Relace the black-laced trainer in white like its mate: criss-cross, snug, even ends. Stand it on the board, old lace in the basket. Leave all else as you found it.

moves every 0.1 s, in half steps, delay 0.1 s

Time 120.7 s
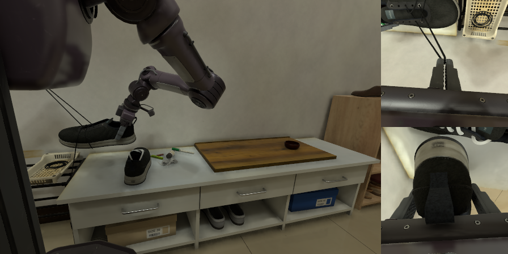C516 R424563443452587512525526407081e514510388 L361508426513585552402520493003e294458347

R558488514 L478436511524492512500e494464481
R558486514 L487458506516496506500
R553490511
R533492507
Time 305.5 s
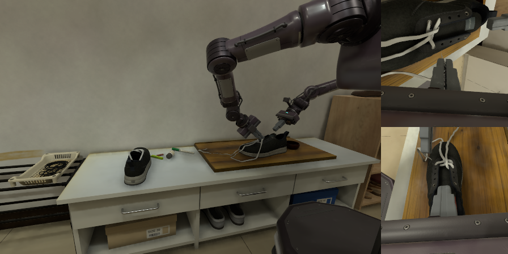C516 R617569493428564474465500594000e723487473 L594576474577563512562422506002e524485405

hold
L507498504500496508500
L510496507500490515500
L507496504500492513500
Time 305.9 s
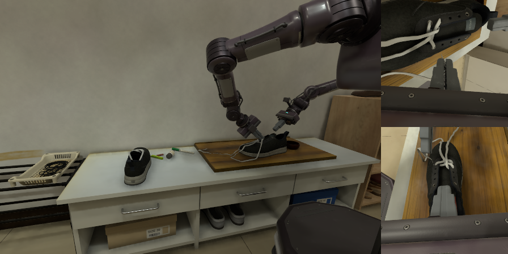C516 R617569493428564474465500594000e723487473 L595576475574566514565425508002e524485405

hold
L504504501
L509508504
L509508504
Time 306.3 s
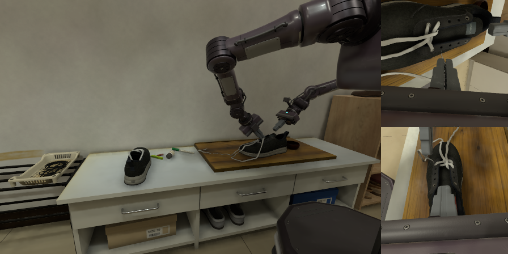C516 R617569493428564474465500594000e723487473 L596576476571568515568427510002e524485406

L507506504
L505504503
hold
hold
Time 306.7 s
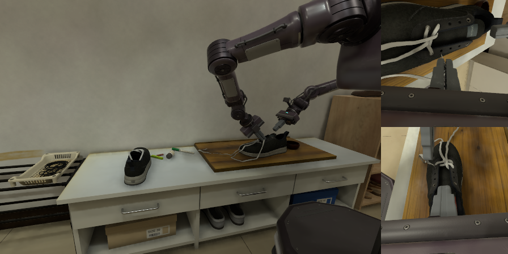C516 R617569493428564474465500594000e723487473 L597578477571569515568427510002e525486407

hold
R493508496506498479500
R486518494515498460500
R483520492519500453500
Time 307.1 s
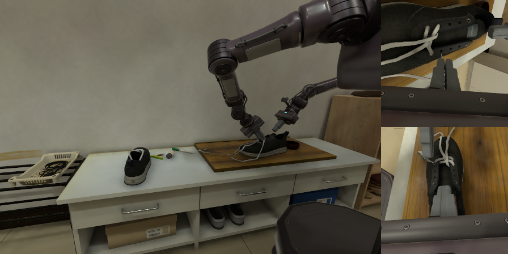C516 R615571492439576477464500593000e717484476 L597578477571569515568427510002e525486407

R490524493518500455500
R497528497512500469500
R502534499506500484500
R506538500
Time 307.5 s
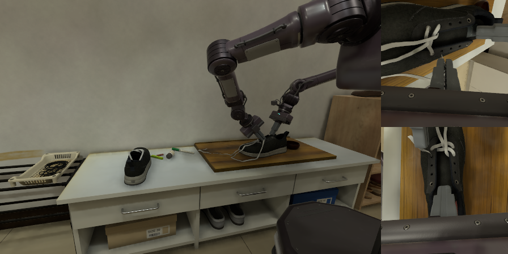C516 R614578492459590484465500594000e705482479 L597578477571568515568427510002e525486407

R507540502 L502498499502500501500
R509542502 L504500499510504514500
R508538500 L508504498518506526500
R506524500 L508504498520506532500
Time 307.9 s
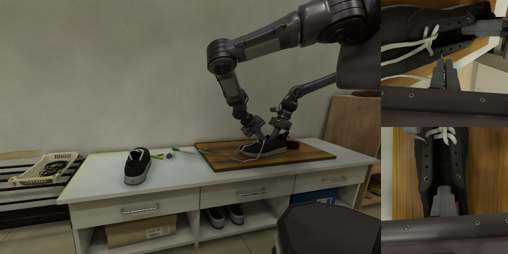C516 R615587492459590484464500593000e703486477 L598578477565574519575434503002e524485406

L506502498520506532500
L504502499519506530500
L504502499519506528500
L506502498518504526500
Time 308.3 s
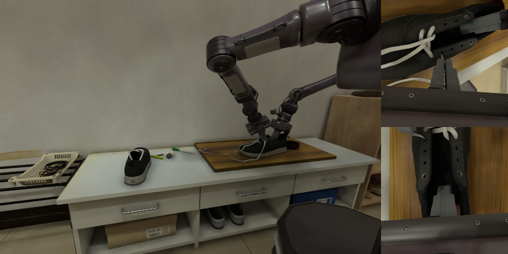C516 R615588492459590484465500593000e703487477 L599579476548583528588453491002e524484406

L506502498517504524500e503496510
L503504497521504521500
L502504501525502514500
L504506501529500506500
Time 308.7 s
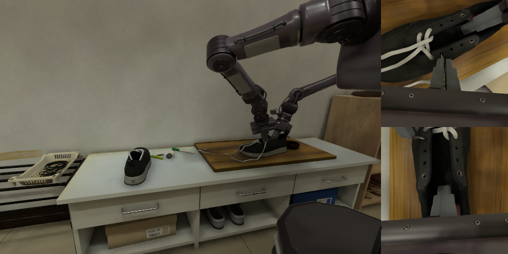C516 R615588492459590484465500594000e703487477 L599580476536584540593469482002e524484406

L503506503529498500500
L501506504520500498500
L501502504510504499500
L502502506498508499500
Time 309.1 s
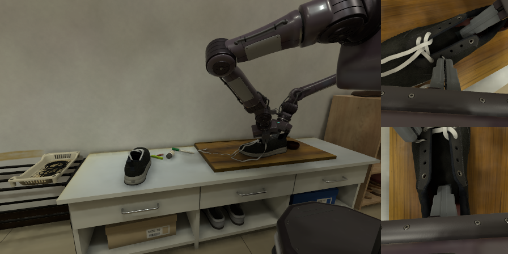C516 R615588492459590484465500594000e703487477 L600582477536577553593472477002e523487402

L500500508487508500500
L501498510482510501500
L500498508480510502500
L500498508480510502500
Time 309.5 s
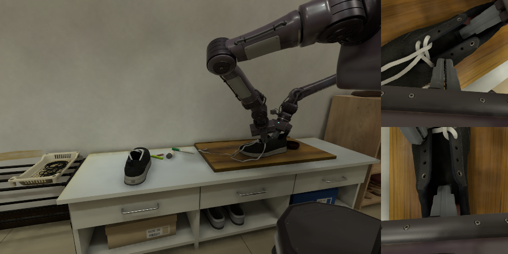C516 R615588492459590484465500594000e703487477 L599582479539583540591469474002e525485407

R501496498 L500498508482510501500
R499480496
R495464497
R493458498 L502498499500500500500
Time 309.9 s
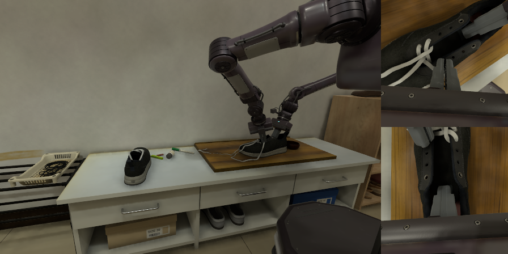C516 R615584492459590484465500594000e704485478 L599582481541586531590467473002e526484411

R494458495
R494458495
R495460497
R498476499
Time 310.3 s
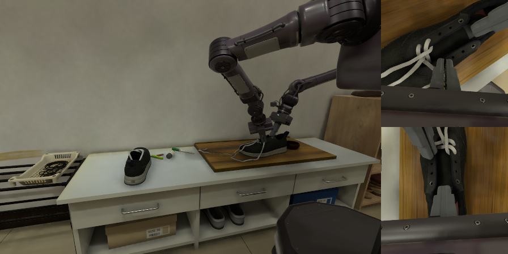C516 R613575491459590484465500594000e705481479 L599582480541586531590467473002e526484412

R499490498
hold
hold
R504518501
R507536502
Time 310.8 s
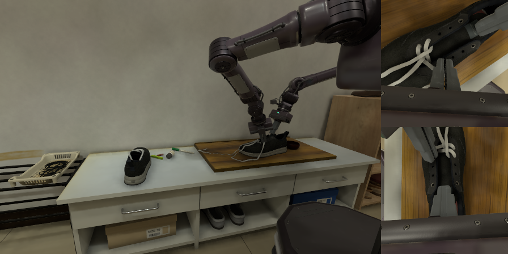C516 R613575492459590484465500594000e705481479 L599582480541586531590467473002e526484412

R509540502
R507538502
R509540502
R506538500 L500500500
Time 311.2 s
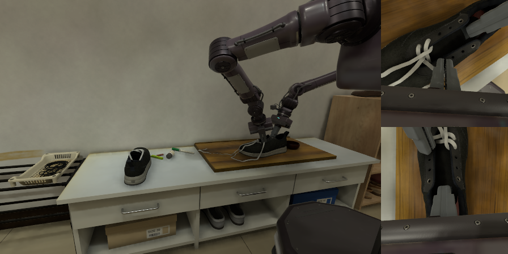C516 R614584492459590484465500594000e704485478 L599582481541586531590467473002e526484412

R506522500
R504506499
hold
hold
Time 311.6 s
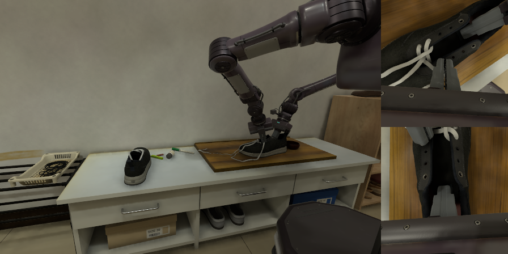C516 R615588492459590484465500594000e703487477 L599582481541586531590467473002e526484412

hold
L502496491500496500500
L502494485498490501500
L499492484490490495500
L497488484482490489500
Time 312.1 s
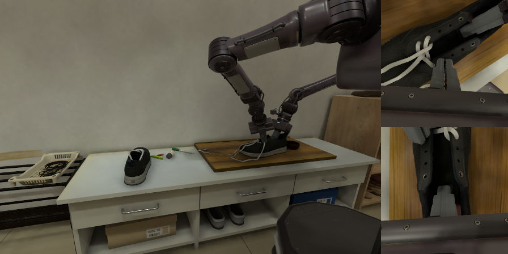C516 R615588492459590484465500594000e703487477 L600581479540586532591466477002e526483410

L495484485483484484500
L497482484487480483500
L499482482491474484500
R500496500 L499482484496468487500
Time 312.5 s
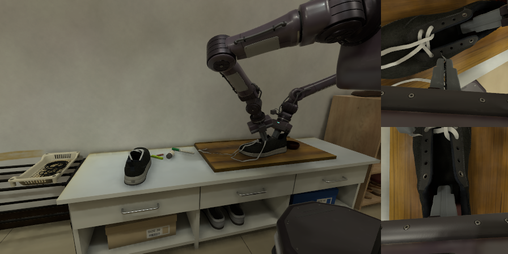C516 R615588492459590484465500594000e703487477 L598578475546584527588454494002e523483405

R498478499 L497480484500466487500
R495460497 L497482484501470489500e488494466
R493452496 L499488490500482494500
R493452496
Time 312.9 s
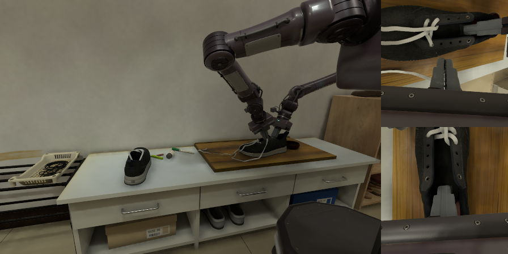C516 R614582492459590484465500594000e704483478 L598574472546581538583446514002e520482397

R498458499499500504500
R502464499495500512500 L500500500500500500500
R504474501492500521500
R508482500489500526500
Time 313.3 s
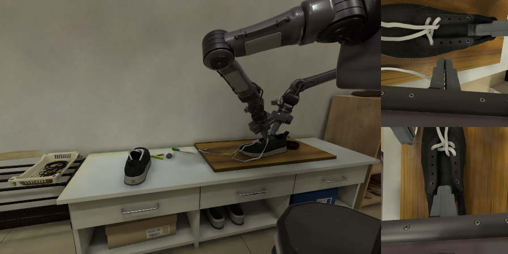C516 R613574492454587482465500594000e710481478 L598574472546580538582446515002e520482397

R511484501488500531500
R511484503489500532500 L501498498
R513486502488500531500
R511484503489500528500
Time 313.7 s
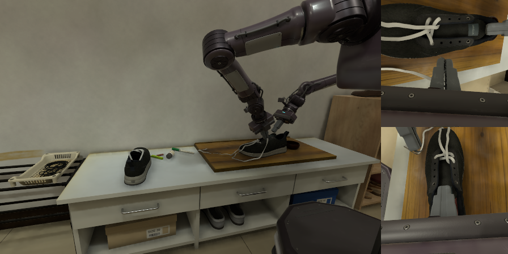C516 R616571492436572475465500594000e720486474 L598574472546580538582446515002e520482397

R507490502494500516500
hold
R500498500501500502500
hold
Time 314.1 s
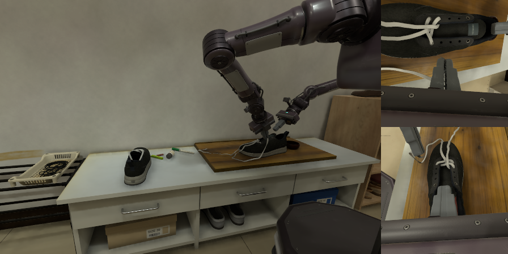C516 R617569493429565473465500594000e723487473 L598574472546580538582446515002e520482397

hold
R493494492479518492510 L502486499
R487492485456536484508 L502472499
R484492482449542482500 L500466500
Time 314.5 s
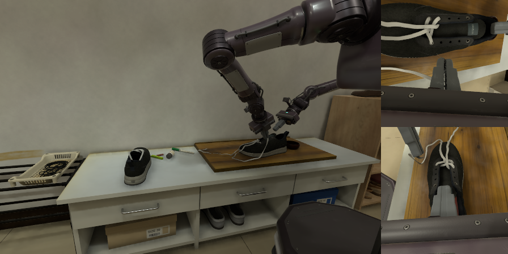C516 R616568492428564472474512596000e723489473 L598572472546580538582446515002e520481397

R485492484449542482509 L502466499
R485492484449542482500 L500468500
R487492485449542482505 L499470498
R485492486449542484500 L502480499
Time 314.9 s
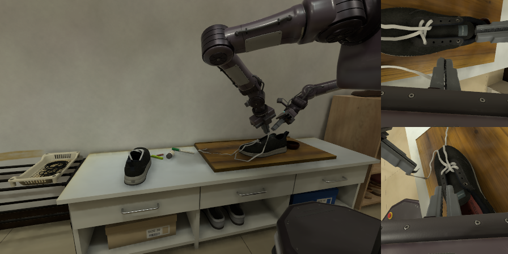C516 R612567489428563470509551586006e722493471 L598565472546580538583446515002e519478395

R485492484449542484505
R485494484449542482500
R485494484449542482500
R483496484449542482500
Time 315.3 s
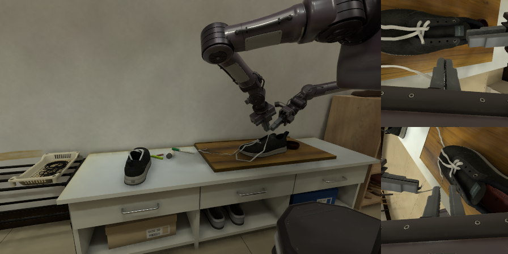C516 R609566485427561470541575552013e721499469 L598564472546580538582446515002e519478395

R483498484449542482500
R482498482449542482500
R482500482449542482500
R482500482449542484500
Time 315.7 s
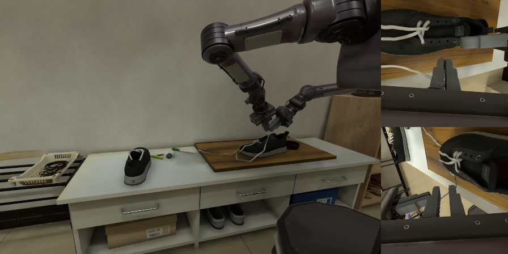C516 R605565482425559470561579504013e719504466 L598564472546580538582446515002e519478395

R482500482449542484500
R482500482449542482500
R483502484453538482500
R488500489472522489500
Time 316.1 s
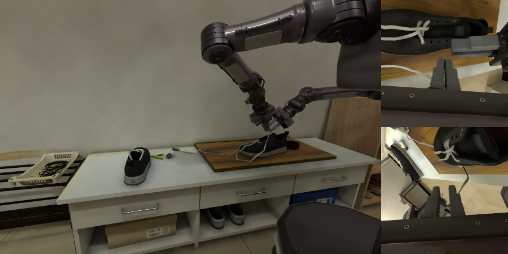C516 R600566478424558471564562455013e717510462 L598564472546580538582446515002e519478395

R496498495491508496500
hold
hold
hold
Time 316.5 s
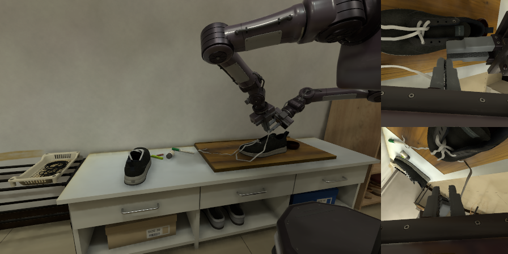C516 R599566477423558472562556446013e717511461 L598564472546580538582446515002e519478395

hold
R497504497
R490508495
R488510493
R486508494
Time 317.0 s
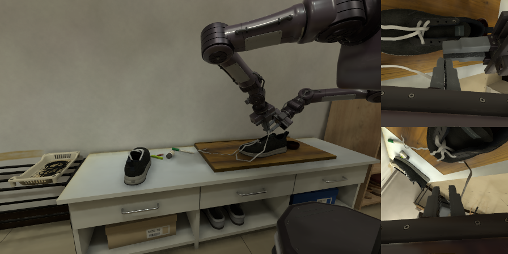C516 R597568477424558471563556446013e715512461 L598564472546580538582446515002e519478395

R488508495
R488508495
hold
hold
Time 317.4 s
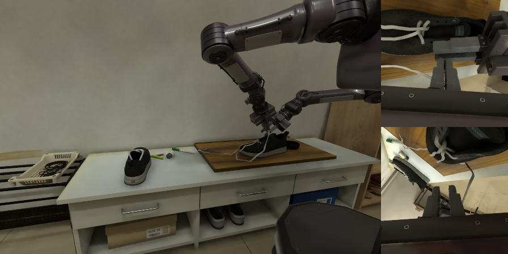C516 R595570476423558471563556446013e712512461 L598564472546580538582446515002e519478395

hold
R501498498500500500496
hold
R502498499501500502496
hold
R502500499500500500497
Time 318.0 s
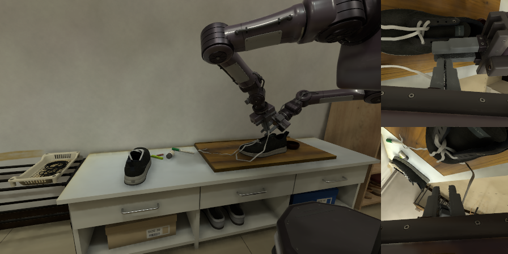C516 R595570476423557472562557446009e713513461 L598564472546580538582446515002e519478395

hold
hold
hold
hold
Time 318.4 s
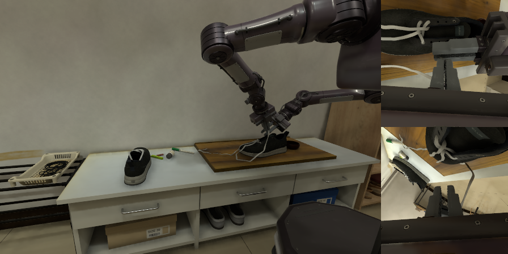C516 R595570476423558472562556446003e713513461 L598564472546580538582446515002e519478395

R502498499500500500497
hold
hold
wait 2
R500498500505502503500 L499498498494488495500
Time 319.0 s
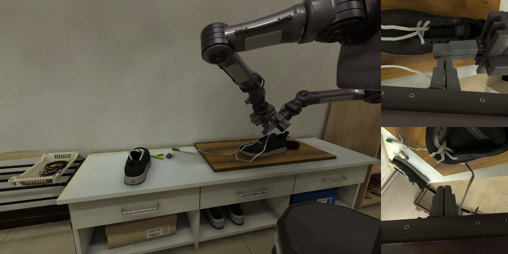C516 R595570476423558472562556446000e713513461 L598564472546580538582446515002e519478395

R500496500510504505500 L499498498486476489500
R502496499514502506500 L499496496483472486500
R500496500516500506500 L499496498484472488500
R500498500519498507500 L499498498486472487500
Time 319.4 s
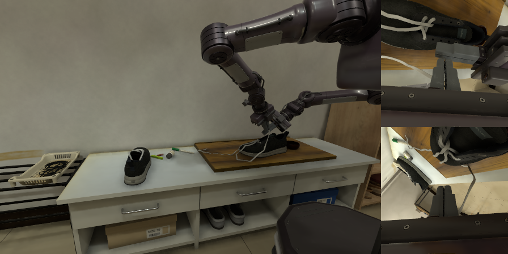C516 R595569476421557478559564451000e716513459 L597563472546580538572441537002e519478394

R501498502523496506500 L499498498486472487500
R500496500524494503500 L497498497484474488500
R500496500524492503500 L499498496484474488500
R500496500524488505500 L499498498484472488500
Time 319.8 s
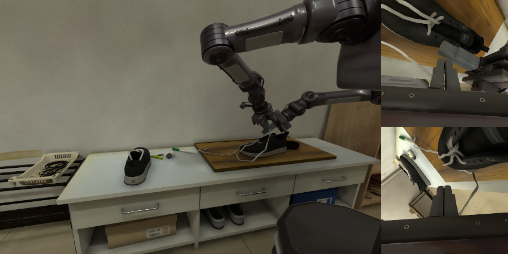C516 R594569476420558485559573466000e718513459 L597563471546580538556441558002e518479393

R501496502524486503500 L499498498486474487500
R500498500515490502500 L499498498491486492500
hold
R501498498502500501500 L502498499500500500500
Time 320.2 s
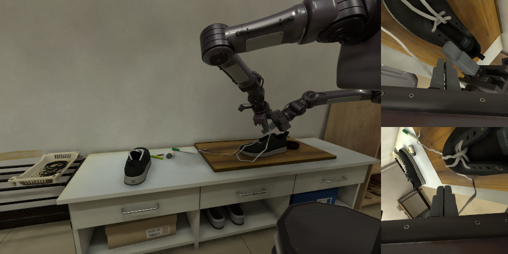C516 R594569477420558486560577479000e719512460 L596563471546580538545442568002e518479392

hold
R502498499
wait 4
R502498499
hold
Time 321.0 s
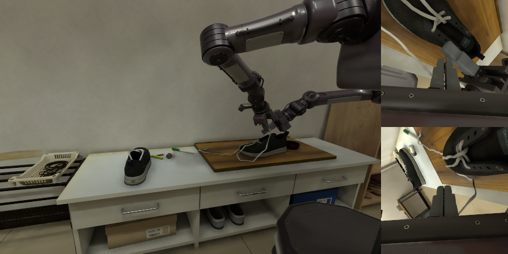C516 R594569477420558486559578479000e719512459 L597563471546580538545442568002e518479392

hold
R500498500511490501500 L501498498494488495500
R500496500524480503500 L499498496486476489500
R499496498530476504500 L499500496484472488500
R499496498530474504500 L501500496484472488500e501500504
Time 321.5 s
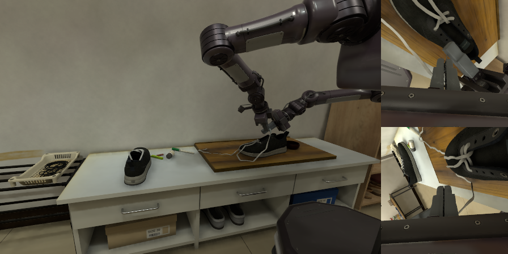C516 R594568477420559485559580498000e718510461 L596563471546581538531446578002e518480392

R498496499528470504500 L503500495485472486500
R497496497528466504500 L501500498486472487500
R499496496528462504500 L501500498484474488500
R499496496526464505500 L501500496486476487500
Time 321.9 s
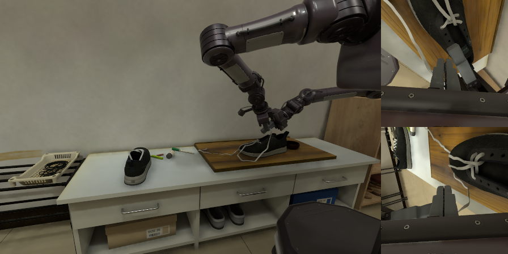C516 R593568476423560478553579531000e715506466 L596563470546580538508454588002e518480391

R499496498515478502500 L501498498491484492500
hold
L502498499
hold
